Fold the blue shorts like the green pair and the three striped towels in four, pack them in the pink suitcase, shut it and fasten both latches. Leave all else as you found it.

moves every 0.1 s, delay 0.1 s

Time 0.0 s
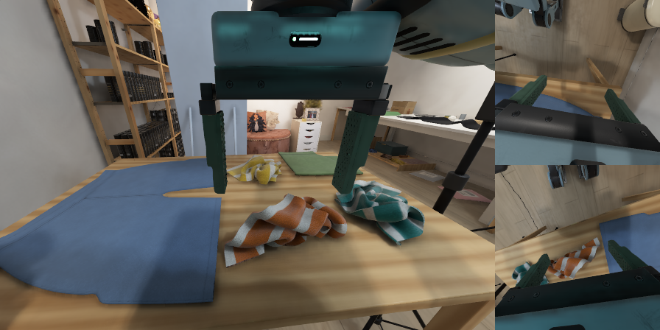C523 R509520283500600499400500499110e577502275 L406538252500600500400500498110e372499185 E500524

hold
E490500
E465501
E432502
E404503
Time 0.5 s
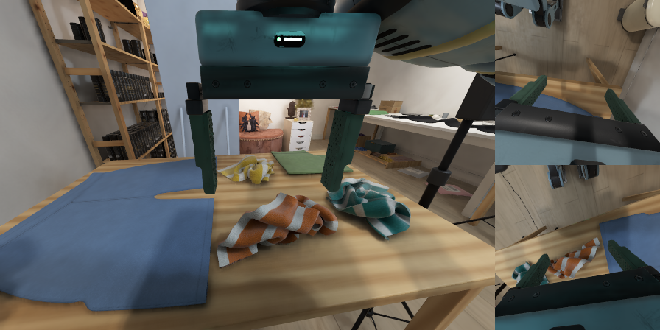C523 R504520284500600499400500491110e573502280 L404538245500600500400500491110e375499176 E496524

E393504
E401503
E429502
hold
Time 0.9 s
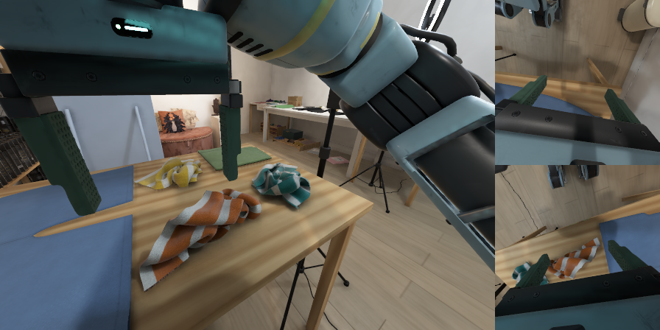C524 R479519279500600499413500451110e543501305 L404538203500600500413500450110e406499128 E471525

hold
hold
hold
hold
hold
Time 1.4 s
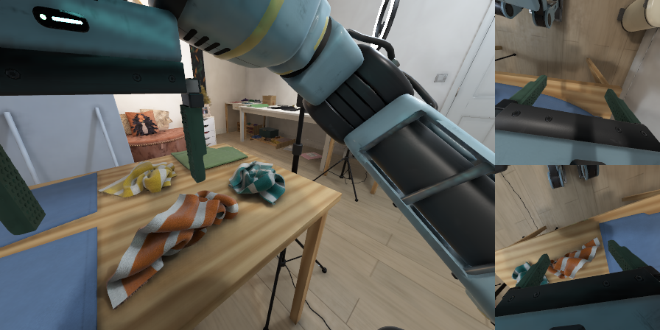C524 R474519277500600499418500443110e536501308 L407538194500600500418500443110e416499120 E466525

hold
E509500
E533501
E567501
E601501
E624501
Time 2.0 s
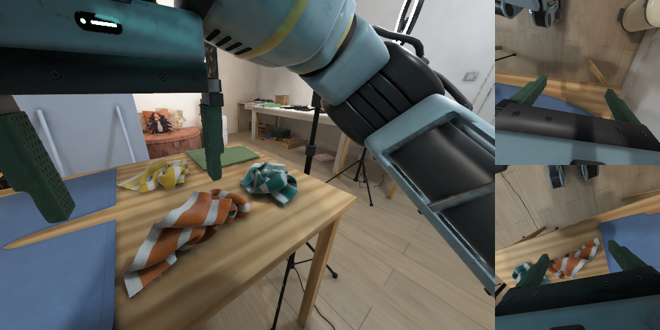C525 R480519280500600499412500452110e545501304 L404538205500600500412500452110e405499130 E472525

E631501
E622501
E597501
E561501
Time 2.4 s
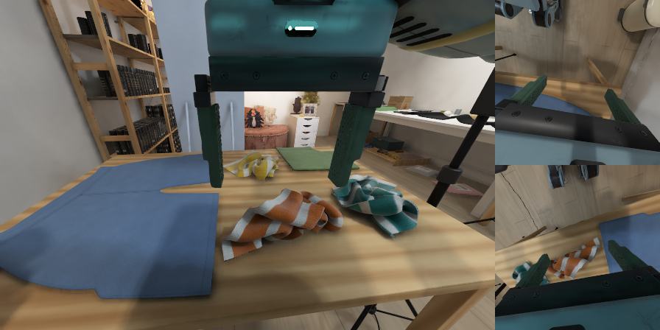C525 R512519283500600499400500504110e579501271 L408538257500600500400500503110e370499192 E503525

hold
hold
hold
hold
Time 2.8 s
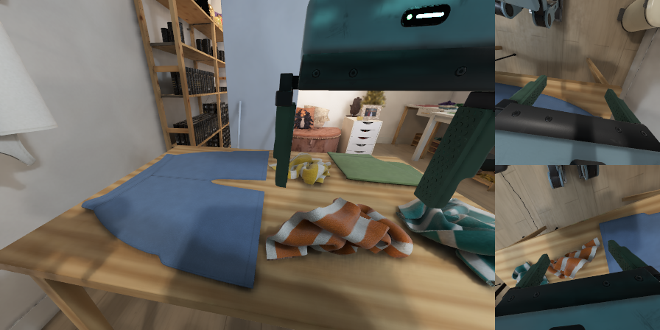C525 R524519279500600499403500525110e587501254 L417538276500600500403500524110e366498220 E515525

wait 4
R500501500
Re501498500 L500501500e499497501
Le498495501
Re502495499 Le498493501
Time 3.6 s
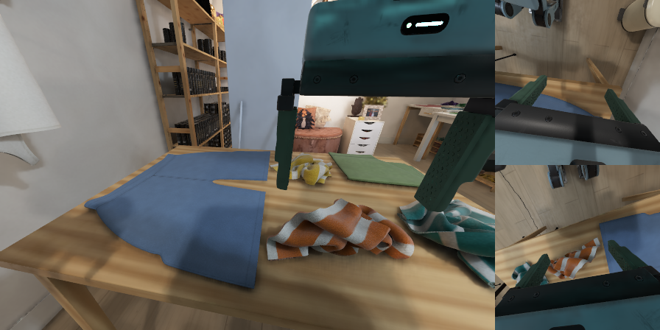C525 R524520280500600499403500525110e588502254 L417539277500600500403500524110e366499221 E515525

Re503496499 Le498493501
Re503495499 Le498492501
Re503494499 Le497491501
R500501500e503493499 Le497490502
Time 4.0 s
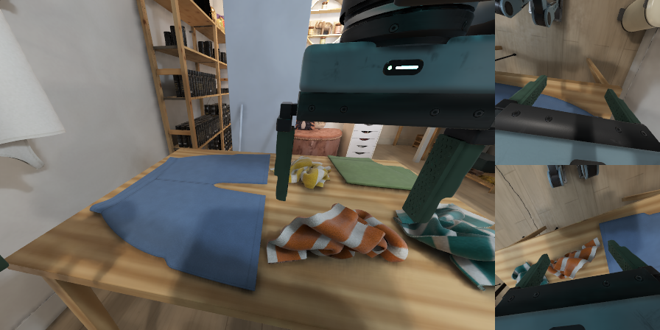C525 R524526282500600499403500525110e589504255 L417545279500600500403500524110e365501223 E515525

Re504493498 Le497489502
Re504492498 L501501500e497488502
Re504491498 Le496487502
Re504491498 Le496487503
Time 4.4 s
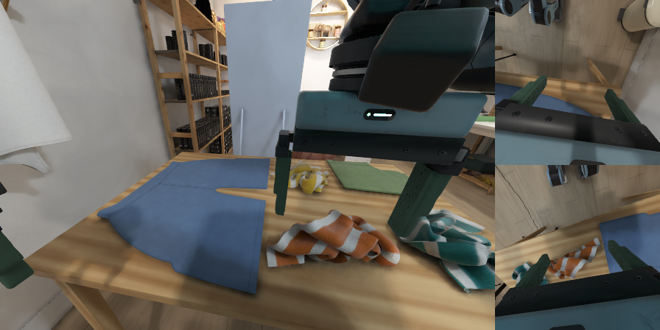C525 R525533284500600499403500525110e592508257 L418552281500600500403500524110e364503226 E515525

Re504491498 Le496486503
Re504490498 Le496486503
Re504490498 Le496486503
Re503490498 Le496486504
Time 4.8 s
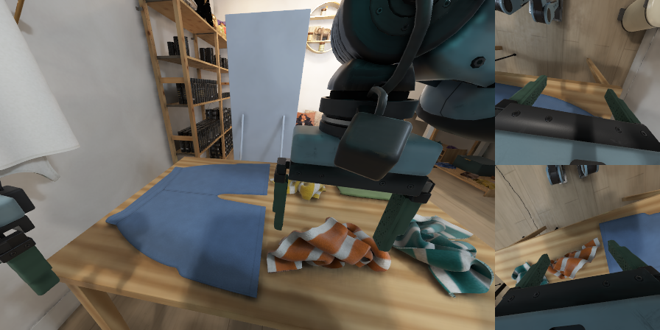C525 R525541287500600499403500525110e593513259 L419560284500600500403500524110e364506230 E515525

Re503490498 L500500499e497485504
Re503490498 Le497485504
R500500499e503489498 Le497486505
Re503489498 L501501500e497486505
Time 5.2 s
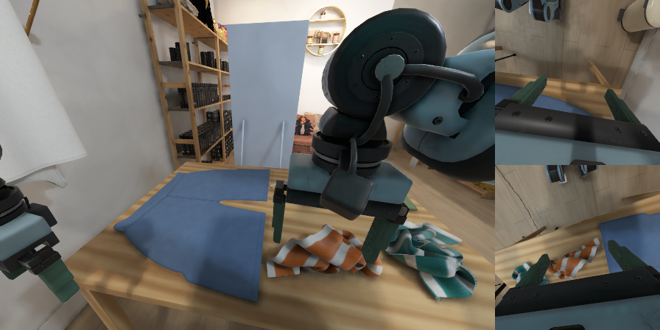C525 R526552290500600499403500525110e596518261 L419571286500600500403500524110e363509235 E515525

Re502490499 Le498486505
Re502491499 Le498487505
Re502490499 Le497489505
Re502490499 Le497489505
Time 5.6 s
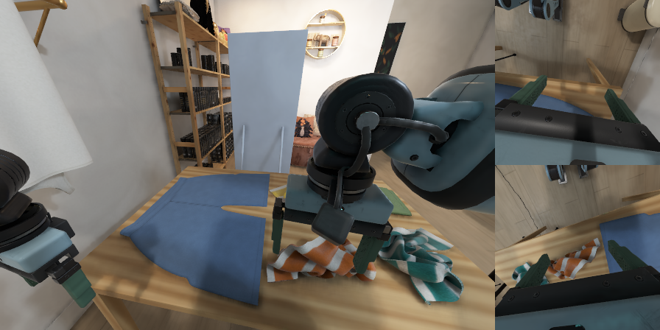C525 R527560292500600500403500525110e597522263 L420579289500600500403500524110e362512240 E515525

Re502490499 Le498489505
Re502490499 Le498489505
Re501490499 Le498490506
R499500499e501490499 L500499499e497490506
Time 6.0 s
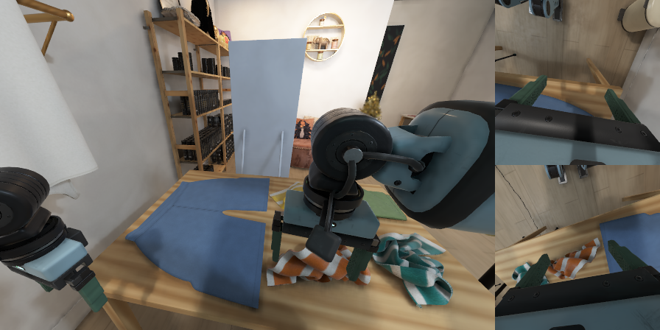C525 R527568294500600500403500525110e598526264 L420587291499600500403499524110e362516244 E515525

Re501489499 Le497490507
Re501487498 Le497490507
Re501487497 Le497492508
Re501487497 Le497494507
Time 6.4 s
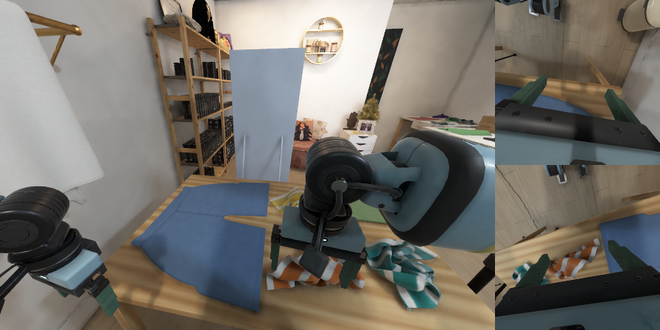C525 R528577296500600500403500525110e599531266 L421596293499600500403499524110e362521249 E515525

Re500488497 Le497496506
Re500489497 Le497497506
Re499486496 Le496499505
R500499500e499487496 Le496501504
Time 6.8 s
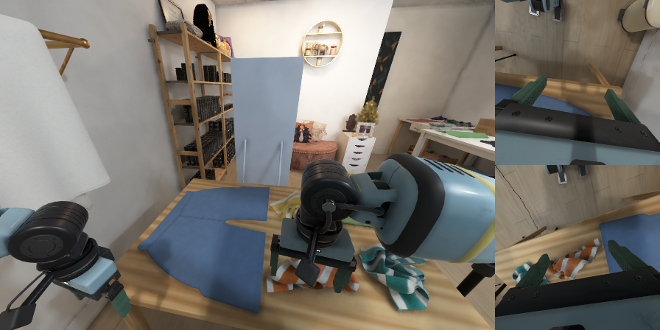C525 R529587300500600500403500525110e600536269 L422606297499600500403499524110e361529255 E515525

R500500499499499500500e499490497 L500500499e497503502
Re499491497 Le498502501
R500499500500500500500e499491497 Le499499501
Re499491496 L500498501e500493501
